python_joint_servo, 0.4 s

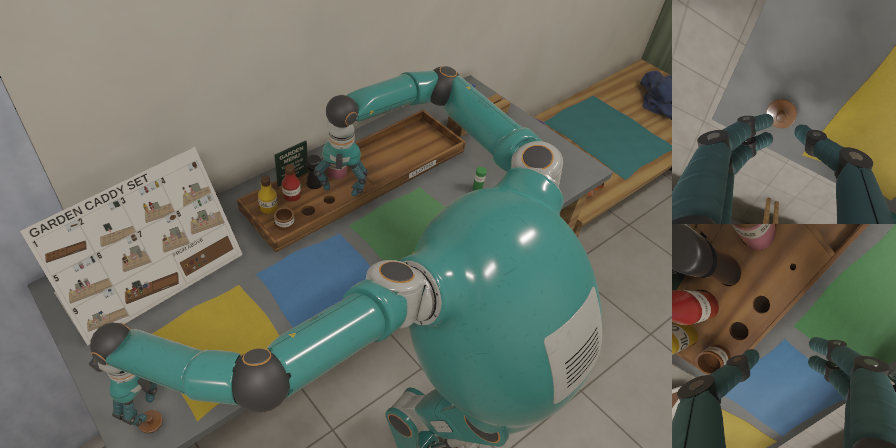R joints 112 41 -65 99 -84 99 46, 455 -6 963, 1 0 -100, -79 -61 -1, 54, tips 0 -36 145, 12 35 147, -12 35 147. L joints 105 120 -104 84 -70 74 -88, 341 664 895, 1 0 -100, 35 -94 0, 23, tips 0 20 145, 12 -20 147, -12 -20 147. Torso joints 410. Base. Camera -344 790 2074, 48 -47 -74, -70 -71 0
right.servo_j([1.963, 0.709, -1.138, 1.731, -1.464, 1.720, 0.811])
right.gripper.move(0.054)
right.move_thumb(0.000, -0.036, 0.145)
right.move_index(0.012, 0.035, 0.147)
right.move_middle(-0.012, 0.035, 0.147)
left.servo_j([1.834, 2.088, -1.808, 1.458, -1.217, 1.288, -1.527])
left.gripper.move(0.023)
left.move_thumb(0.000, 0.020, 0.145)
left.move_index(0.012, -0.020, 0.147)
left.move_middle(-0.012, -0.020, 0.147)
torso.move(0.410)
base.move(0.000, 0.000, 0.000)

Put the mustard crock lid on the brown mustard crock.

right.servo_j([1.877, 0.962, -1.077, 1.985, -1.410, 1.727, 0.806])
right.gripper.move(0.055)
right.move_index(0.012, 0.036, 0.147)
left.servo_j([1.823, 2.086, -1.819, 1.464, -1.212, 1.264, -1.528])
left.move_thumb(0.000, 0.020, 0.146)
